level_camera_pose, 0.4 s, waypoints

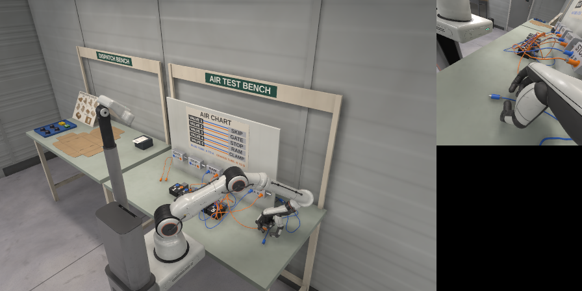R 238 1188 1220, -22 93 -30, -82 0 58, 14, tips 24 42 155, 25 92 157, 9 62 106, -14 57 94, -30 56 84. Base. Camera 2063, -1 46 89, 100 2 0
R559797555478593470418500558014t500500500i500500500m500500500r500500500l500500500 B500500500

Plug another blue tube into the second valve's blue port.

R554800548477593471420500560014r500501499
